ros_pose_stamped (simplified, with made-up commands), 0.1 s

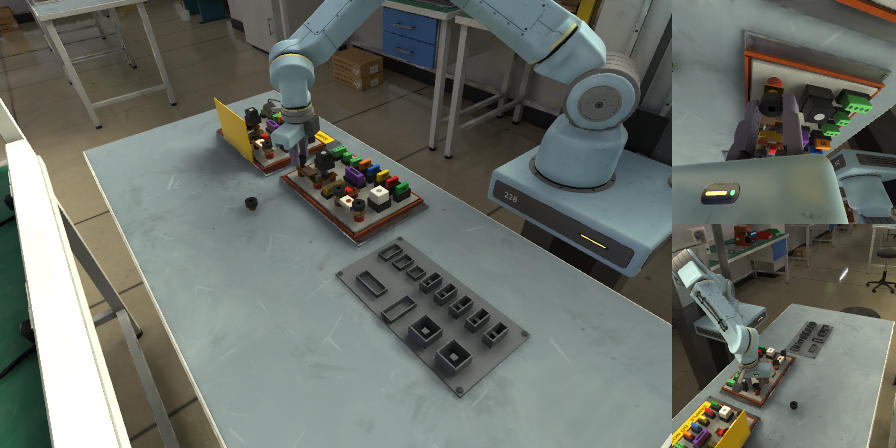R 496 -385 68, 0 0 -100, -89 -45 0, 26. Base. Camera 871 320 533, -41 -64 -65, -81 58 -6
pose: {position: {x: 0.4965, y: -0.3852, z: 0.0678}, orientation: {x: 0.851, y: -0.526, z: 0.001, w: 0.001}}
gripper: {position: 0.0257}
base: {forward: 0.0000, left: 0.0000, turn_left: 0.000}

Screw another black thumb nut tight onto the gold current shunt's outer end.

pose: {position: {x: 0.4958, y: -0.3840, z: 0.0679}, orientation: {x: 0.830, y: -0.557, z: 0.000, w: 0.001}}
gripper: {position: 0.0009}
base: {forward: 0.0000, left: 0.0002, turn_left: 0.000}
